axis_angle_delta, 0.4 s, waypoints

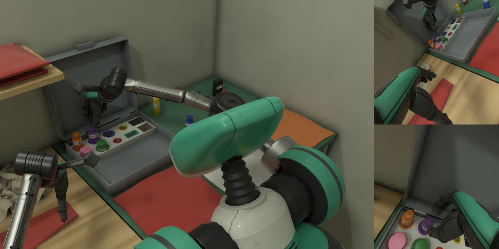R 789 41 103, 7 20 -98, 99 -11 5, 33, tips 15 23 125, 24 71 125, 7 71 125, -10 40 66, -21 39 60. L 491 273 131, -1 0 -100, -92 40 1, 96, tips 15 12 123, 21 -106 124, 4 -106 125, -13 -107 122, -28 -104 102. Base. Camera -194 457 789, 63 -53 -56, -64 -77 0

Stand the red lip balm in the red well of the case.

right position: -3.8 -13.4 3.0; rotation: -0.22 0.34 -0.91 7.5; gripper: 3.3; thumb: 0.0 0.0 0.0; index: 0.0 0.0 0.0; middle: 0.0 0.0 0.0; ring: 0.0 0.0 -0.1; little: 0.0 0.0 0.0
left position: 0.0 0.0 0.0
